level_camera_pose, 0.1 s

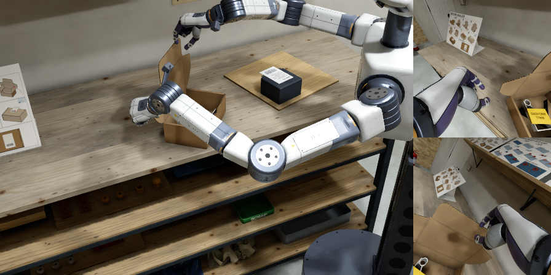R -109 797 1570, -40 91 13, -87 -42 28, 11, tips 15 28 125, 15 65 126, 6 44 75, -10 40 66, -22 39 60. L -207 912 1318, 14 82 56, 98 -3 -19, 12, tips 15 -28 125, 15 -65 125, 6 -44 75, -10 -40 67, -21 -39 60. Base. Camera 1121, -2 61 79, 100 3 0
R473699642460591513413458528011t500500500i500500500m500500500r500500500l500500500 L448728579514582556598497481012t500500500i500500500m500500500r500500500l500500500 B500500500

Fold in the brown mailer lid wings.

R466698644460591513414458527011i500501500 L444727581510579560599497488012i500499500l501500500
